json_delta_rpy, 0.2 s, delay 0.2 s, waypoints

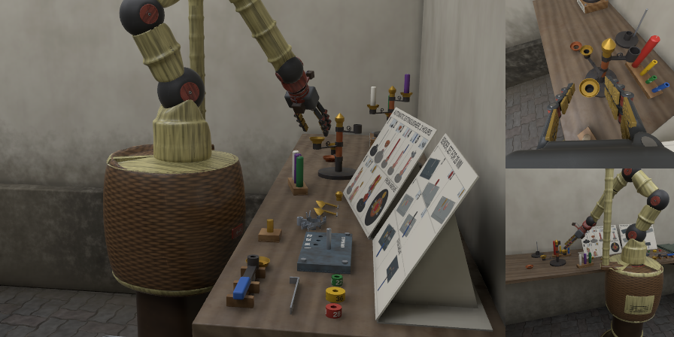R 246 478 178, 5 70 -71, 100 -7 0, 65. Camera 945 -1457 499, -42 88 -22, 90 43 -1

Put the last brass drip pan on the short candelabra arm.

{"arm": {"position": {"x": 2.9, "y": -40.0, "z": 18.0}, "rotation": {"roll": -1.2, "pitch": 0.0, "yaw": -6.0}}}
